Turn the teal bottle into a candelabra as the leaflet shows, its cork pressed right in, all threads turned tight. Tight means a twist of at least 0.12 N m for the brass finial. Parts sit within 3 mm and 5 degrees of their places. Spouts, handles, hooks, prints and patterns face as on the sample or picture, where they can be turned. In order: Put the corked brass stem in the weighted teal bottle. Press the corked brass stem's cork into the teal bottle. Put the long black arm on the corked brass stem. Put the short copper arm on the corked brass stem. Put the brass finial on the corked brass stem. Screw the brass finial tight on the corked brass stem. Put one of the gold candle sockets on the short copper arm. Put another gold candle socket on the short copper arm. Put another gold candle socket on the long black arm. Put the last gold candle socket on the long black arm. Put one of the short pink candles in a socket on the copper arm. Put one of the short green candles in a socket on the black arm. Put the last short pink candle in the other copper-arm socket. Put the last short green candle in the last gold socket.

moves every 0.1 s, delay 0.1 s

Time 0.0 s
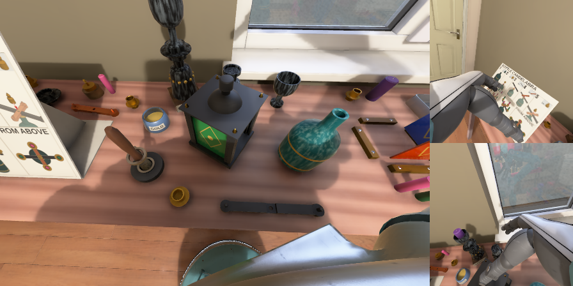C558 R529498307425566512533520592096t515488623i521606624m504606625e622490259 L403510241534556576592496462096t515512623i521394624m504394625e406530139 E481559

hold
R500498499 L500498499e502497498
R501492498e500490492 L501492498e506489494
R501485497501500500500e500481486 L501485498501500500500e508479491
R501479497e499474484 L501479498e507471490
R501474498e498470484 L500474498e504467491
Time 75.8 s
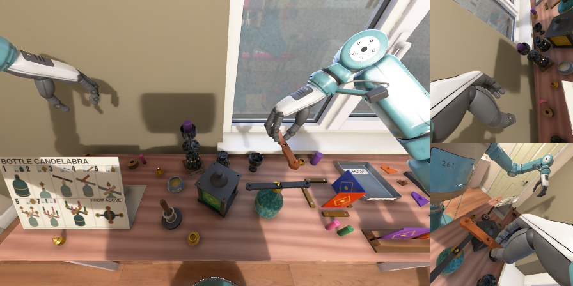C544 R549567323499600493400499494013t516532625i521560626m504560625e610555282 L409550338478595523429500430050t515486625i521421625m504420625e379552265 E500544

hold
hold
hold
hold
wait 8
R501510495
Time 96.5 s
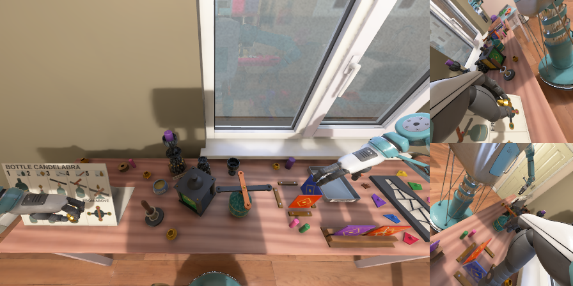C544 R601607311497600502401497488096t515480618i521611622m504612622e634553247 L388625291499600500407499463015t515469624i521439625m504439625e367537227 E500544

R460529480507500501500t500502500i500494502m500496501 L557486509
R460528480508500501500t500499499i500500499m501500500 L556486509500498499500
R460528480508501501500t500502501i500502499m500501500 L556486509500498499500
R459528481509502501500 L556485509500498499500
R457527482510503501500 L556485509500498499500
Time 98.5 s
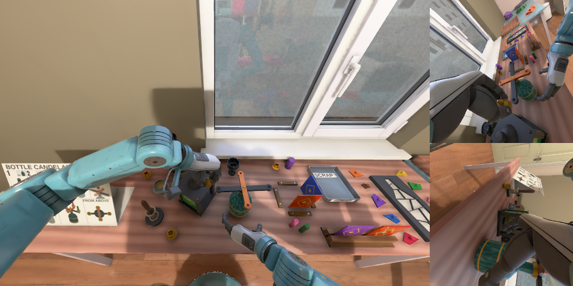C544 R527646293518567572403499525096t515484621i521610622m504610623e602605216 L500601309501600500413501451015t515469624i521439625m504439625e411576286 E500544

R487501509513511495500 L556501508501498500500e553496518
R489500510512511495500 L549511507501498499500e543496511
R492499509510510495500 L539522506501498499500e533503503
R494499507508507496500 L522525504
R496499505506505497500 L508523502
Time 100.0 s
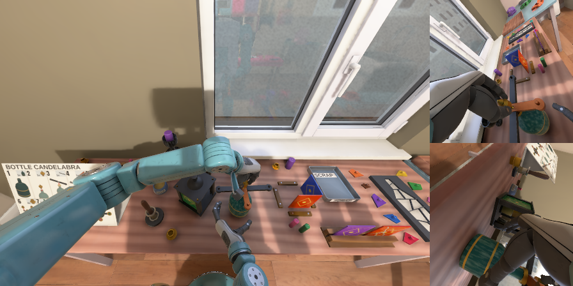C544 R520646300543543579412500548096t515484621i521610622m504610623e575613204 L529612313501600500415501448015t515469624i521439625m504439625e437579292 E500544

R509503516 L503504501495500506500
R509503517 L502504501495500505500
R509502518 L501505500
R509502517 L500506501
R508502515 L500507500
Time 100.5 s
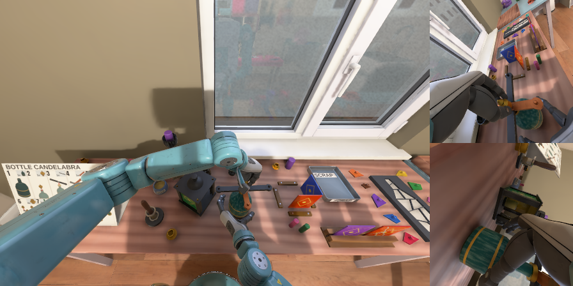C544 R525647309543543579412500548096t515484621i521610622m504610623e577614209 L530614313493599493415490448015t515469624i521439625m504439625e442577293 E500544

R507502512 L500506500
R505501507
L500503500
R500500500
hold
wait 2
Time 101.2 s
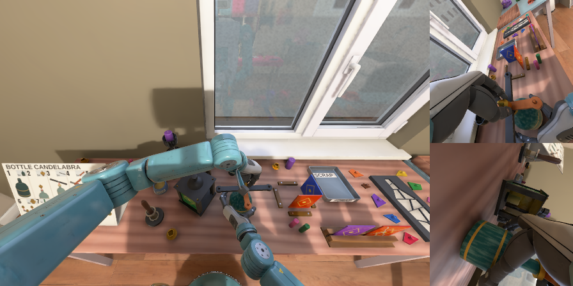C544 R527648313543543579412500548096t515484621i521610622m504610623e578614213 L530615313494600493415491448015t515470624i521440625m504441625e441578293 E500544

Rt500503501i500498501m500497501 L500503500499512501500
Rt500508503i500493503m500492502 L500503499499526501500
Rt500511504i500490504m500488502 L499503499500539501500
Rt500509503i500490503m500490501 L499503498500546500500
Rt500507501i500492501 L499503499499549500500
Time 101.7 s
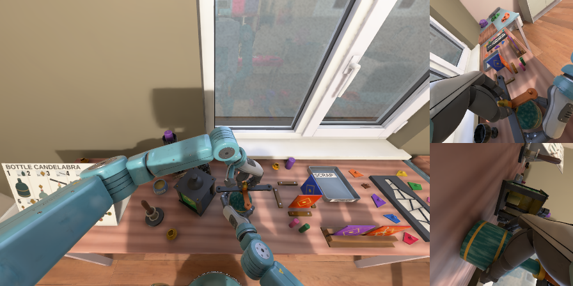C544 R527648313543543579412500548095t515491624i521602625m504601625e578614213 L530615313490599496402490486015t515470624i521440625m504441625e441576294 E500544

Rt500494498m500496500 L499503499499550500500
Rt500502501i500501500m500499500 L499503498500550500500e529483505
Rt500508502i500499501m500499500 L499503498500547500500e530474507
Rt500518503i500493501m500496500 L499502499499531500500
Rt500523502i500489501m500494500
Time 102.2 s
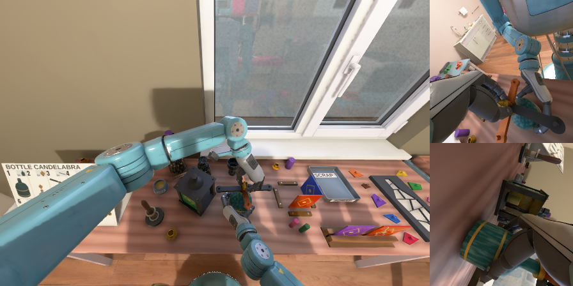C544 R527647312543543579412500548090t515492624i521597626m504596625e578614213 L529615313491600504424491564015t516471624i521441625m504441624e453567297 E500544

hold
Ri500491501m500494500
Rt500518502
Rt500517502m500493500 L501500500t502482495i499508498m501502500
hold
hold
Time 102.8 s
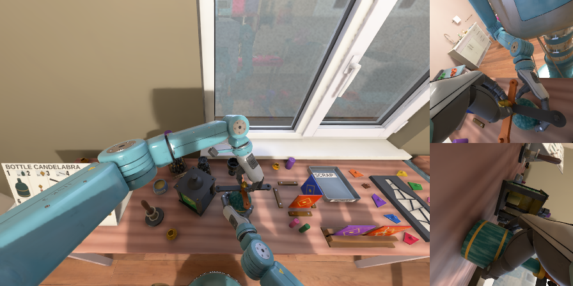C544 R527647313543543579412500548086t515495624i521596626m504596625e578614213 L529615313491600504427491567015t516471625i521441625m504441625e455565297 E500544

hold
L500500500
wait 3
L500500500
hold
Lt501482494i499509496
hold
Lt500485495i499508497m500502499
L501501499t500494499i500503500m500501500
L502503498t500501500i500500501m500499500e500497501
Lt500501500i500499500
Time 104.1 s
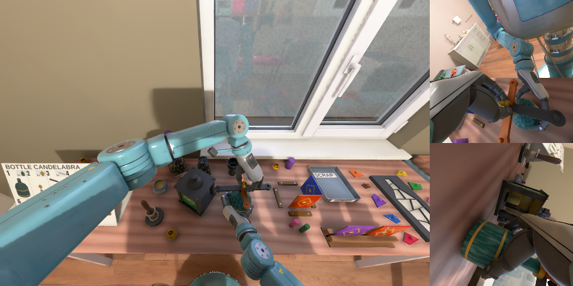C544 R527647313543543579412500548086t516495624i521596626m504596625e578614213 L529615313491600504427491567016t516471625i521440625m504440625e455565297 E500544

Lt500501500i500497500m500497500
L500502500t500501500i500496500m500497500
Lt500503499i500493500m500493500
Lt500509499i500489500m500489500
Lt500515499i500485500m500484500
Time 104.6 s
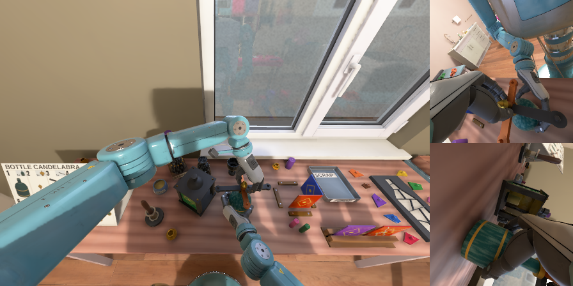C544 R527647312543543579412500548086t516495624i521596626m504596625e578614213 L529616312491600504427491567024t516475625i521436626m504437625e455564298 E500544

Lt500516500i500483500m500482500
Lt500516500i500482500m500482500
Lt500515500i500483500m500483500
Lt500509500m500489500
hold
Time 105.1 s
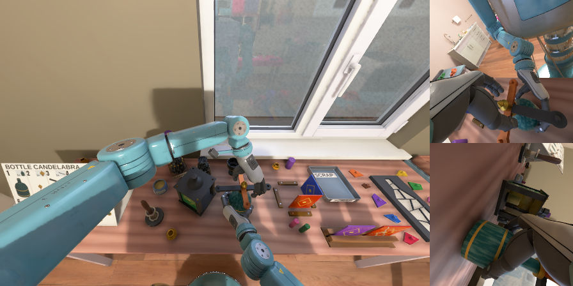C544 R527647312543543579412500548086t516495624i521596626m504596625e578614213 L529616312491600504427491568070t516496624i521411626m504411625e455564298 E500544

hold
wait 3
L500499500e499496501
Le499493502
hold
hold
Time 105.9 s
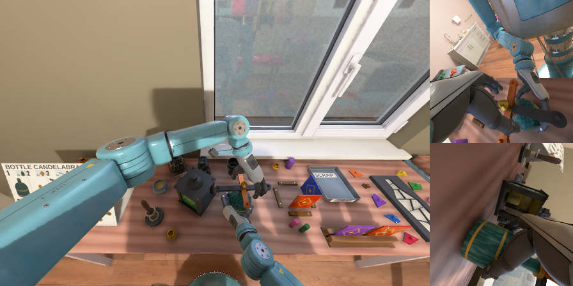C544 R527647313543543579412500548086t516495624i521596626m504596625e578614213 L529616312491600504427491568080t515501624i521406626m504406625e455563298 E500544

hold
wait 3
L503500501498500495500e498498501
Rt499517502i499490501 L507499501496500491500
L512499498496500493500e504500500
L516500493e511499499
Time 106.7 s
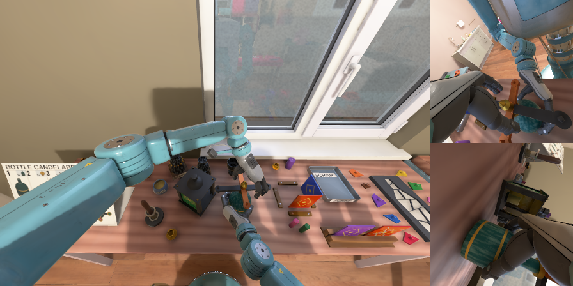C544 R527648313543543579412500548086t516495624i521596626m504596625e578614213 L530616313497600501426497568080t515501624i521406626m504406625e454562298 E500544

L518500491
L517500492
L513500493
L509500493
L506500492
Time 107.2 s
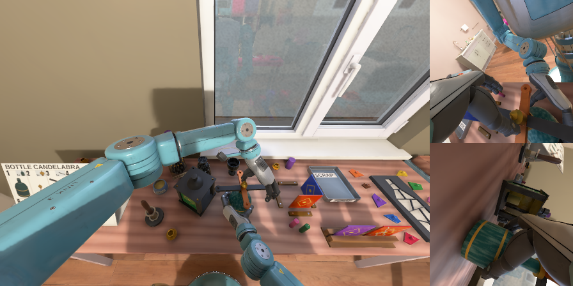C544 R527647312543543579412500548086t515495624i521596626m504596625e578614213 L538616309500600499427500568082t514503624i521406626m504406625e460562297 E500544

L504500491t502496501
L502500491
L500500491t505496501
L498500492t506497501
L495500493t507499501
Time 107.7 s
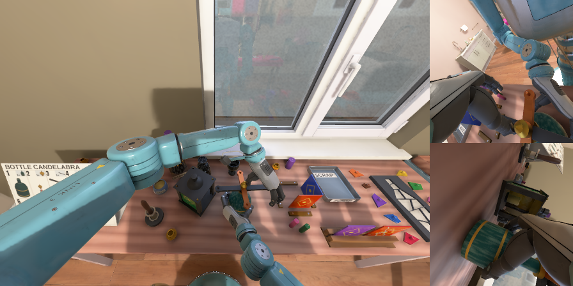C544 R527647312543543579412500548086t515495624i521596626m504596625e578614213 L541615305500600499427500568078t511499624i521406626m504406625e461562297 E500544

L493501494
L492501495t508502500
L491501498t506506499
L491501501t503507499
L491501503t501508499
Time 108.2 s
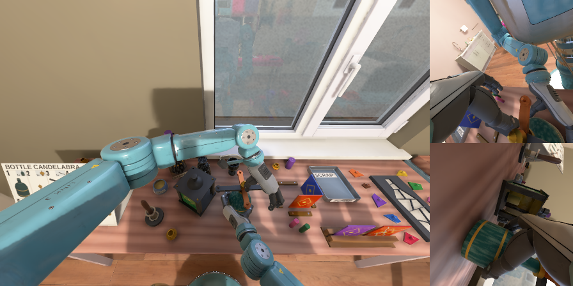C544 R527647313543543579412500548086t515496624i521596626m504596625e578614213 L538615302500600499427500568074t519495625i521406626m504406625e457563298 E500544

L491501505t498509499
L493500506t496508499
L495500507t494507499
L497500508t493505499
L499500509t493503499
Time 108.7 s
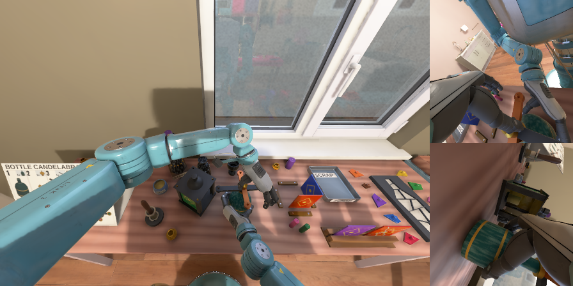C544 R527647313543543579412500548086t515496624i521596626m504596625e578614213 L535615304500600499426500568082t521503625i521406626m504406625e454563298 E500544

L502500508t493500499
L504500507t494498499
L505500505t495496500
L506500504t497496500
L507499502t498496501
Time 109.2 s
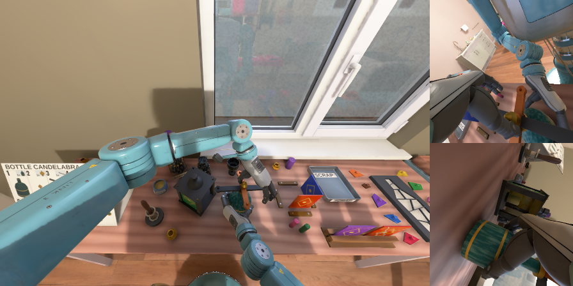C544 R527647312543543579412500548086t515496624i521596626m504596625e578614213 L535616308500600499426500568084t514505623i521406626m504406625e456563298 E500544

L508500500t499495501
L508500498t500495501
L507500496t501495501
L506500495t503495501
L505500493e501497500
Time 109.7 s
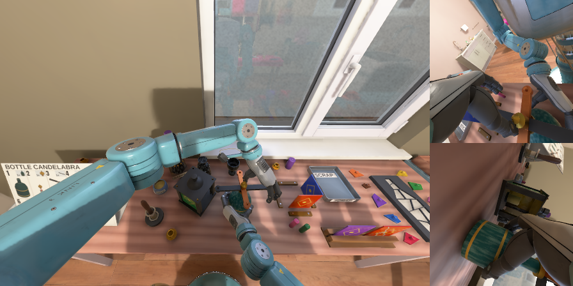C544 R527647312543543579412500548086t515496624i521596626m504596625e578614213 L539615308500600499427500568081t511502624i521406626m504406625e461563297 E500544

L502500492t505496501
L500500492t505497500
L498500493t506499500
Rt499515501i500488501 L496500493t507501500
L493501494
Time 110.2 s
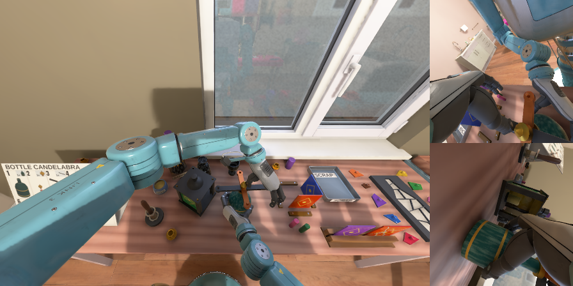C544 R527647312543543579412500548086t515496624i521596626m504596625e578614213 L541615305500600499427500568075t512496624i521406626m504406625e460562297 E500544

L492501496t506505500
L491501499t504506500
L491501501t502508500
L491501503t500509499
L491500505t498509499
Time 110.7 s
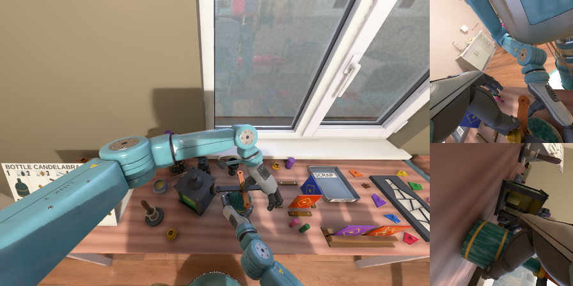C544 R527647313543543579412500548085t515495624i521596626m504596625e578614213 L537615302500600499427501568074t520495625i521406626m504406625e456563298 E500544

L493500507t496508499
L494500508t495506499
L497500508t494504499
Rt499516502i499490501m500494500 L499500508t493502499
L500500505t494500499
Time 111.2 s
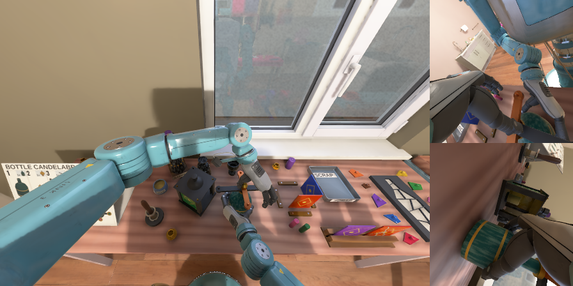C544 R527647313543543579412500548086t515495624i521595626m504595625e578614213 L534616305500600499426500568083t519504624i521406626m504406625e454563298 E500544

Lt495498500
Lt496497500
Lt497497500
Lt497496500
L501500501t498495500
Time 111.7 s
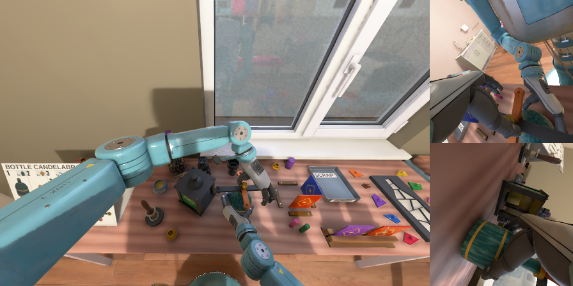C544 R527647312543543579412500548086t515494624i521595626m504595625e578614213 L534616306500600499426500568084t514505624i521406626m504406625e454563298 E500544

L503499504t498495501
L505499505t498495501
L507500505
L507500503t499494501
L508500501
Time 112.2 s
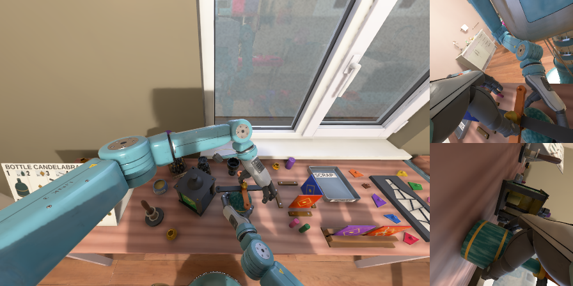C544 R527647313543543579412500548086t515494624i521595626m504595625e578614213 L536616308500600499426500568082t513503624i521406626m504406625e457563298 E500544

L508500499t501494501
L508500497
L507500495t503495500
L506500493t504496500
L504500492t505497500
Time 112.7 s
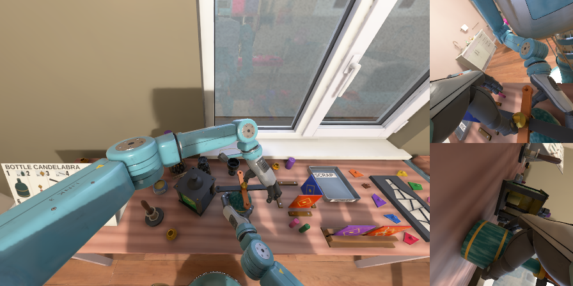C544 R527647312543543579412500548086t515494624i521595626m504595625e578614213 L539616308500600499427500568079t511500624i521406626m504406625e461562297 E500544

L502500491
L499500491t505500501
L496501492t506502501
L495501493
L493501495t507505500e490498503
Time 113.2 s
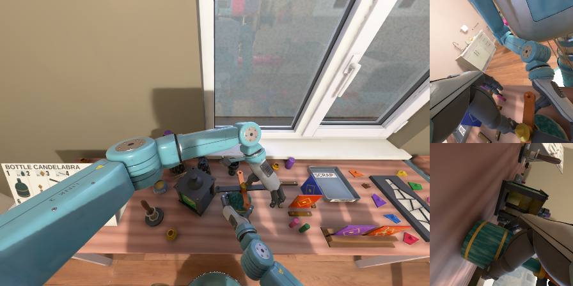C544 R527647312543543579412500548086t515495624i521595626m504596625e578614213 L540615304500600499427501568074t512495625i521406626m504406625e460563297 E500544

L491501497t506507499
L491501499t503508499
L491501501t501509499
L491501503t500510499
L492501506t497509499
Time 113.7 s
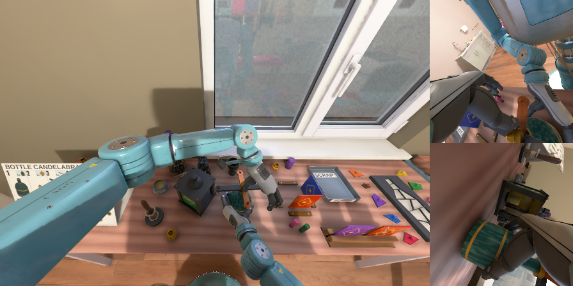C544 R527647313543543579412500548086t515495624i521596626m504596625e578614213 L537615302500600499427500568076t520497625i521406626m504406625e455563298 E500544

L493501507t495507498
L495500508t494506498
L497500508t493504499
L500500509t493503499
L502500508t494500500
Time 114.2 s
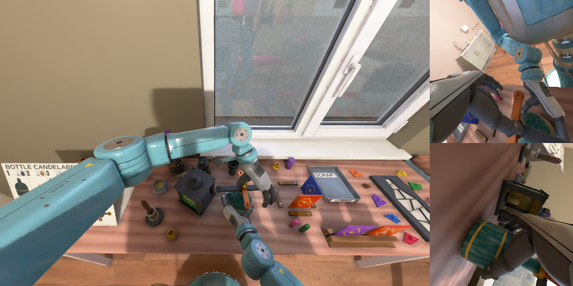C544 R527647313543543579412500548086t515495624i521595626m504596625e578614213 L534615305500600499426500568084t518505624i521406626m504406625e454563298 E500544

L504500507t496498500
L505500505t497497500
L506500503t498496500
L507500502t500496501
L508500500t501496501
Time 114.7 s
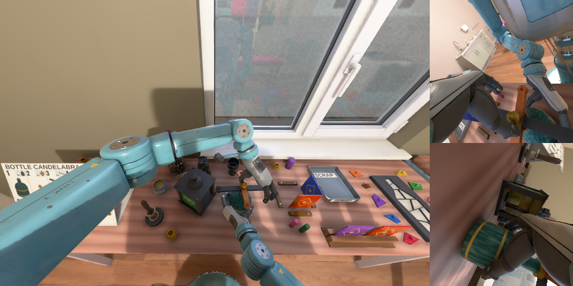C544 R527647312543543579412500548086t515495624i521595626m504596625e578614213 L536616308500600499427500568084t513505623i521406626m504406625e458562298 E500544

L508500498t501495501
L507500496t502495501
L506500494t502494501
L505500492t502493501
L503500490t503492501
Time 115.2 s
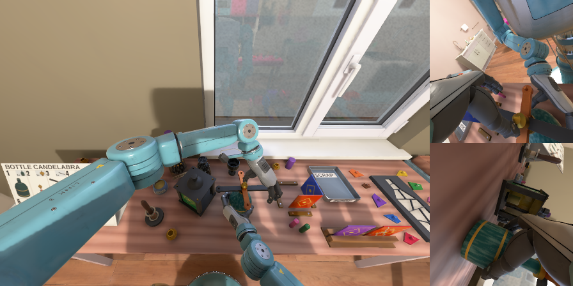C544 R527647312543543579412500548086t515494624i521595626m504595625e578614213 L540615308500600499426500568084t513505624i521406626m504406625e461562297 E500544

L501500490t503490501
L499501490t504489502
L498501491t505489502
L496501491t505488502
Rt496517502i502490502 L494502493t507487502
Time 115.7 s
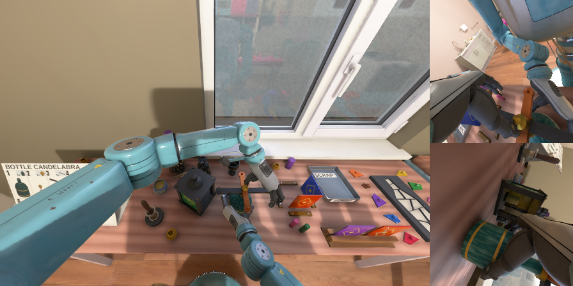C544 R527647312543543580412499548086t517494624i519595626m503594625e578614213 L540615305499600500427500568084t512505623i521406626m504406625e459563297 E500544

L493502495t507487502
L493503497t508486502
L493503499t508487501
L493503501t509488501
L493504503
